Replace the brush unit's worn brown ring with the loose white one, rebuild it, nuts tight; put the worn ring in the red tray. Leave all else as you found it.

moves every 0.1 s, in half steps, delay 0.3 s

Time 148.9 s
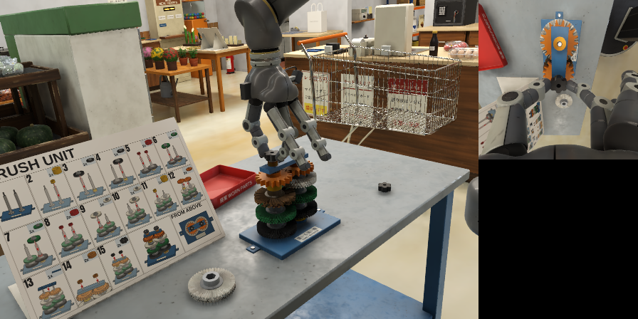C521 R511571464501600500564500423026t500475676i530616664m500524678r470616664e584464409

R502498501499394502500i500493504r500494504
R502498501500396500500i500493504r500493504
R502498501500398500500
R502498501500396500500i500495503r500497501
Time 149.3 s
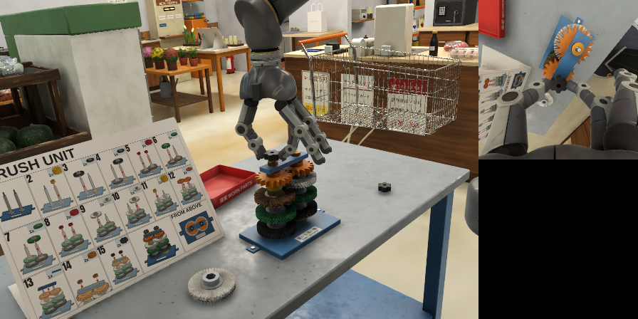C521 R511571464500600500595500470026t500475676i530606671m500524678r470606671e586463412

R502498501499396502500i500496502r500497501
R502498501499396502500r500497501
R502498501500396500500r500495502
R500498503500396500500
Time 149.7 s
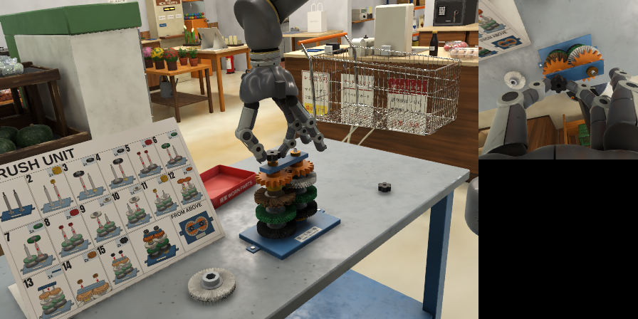C521 R511571463501600500592499538026t500475676i530601674m500524678r470601674e588461417

R500498503500398500500i500498500r500497501
R500498503500398500500
R500498503499396502500
R500498503499396502500i500499501
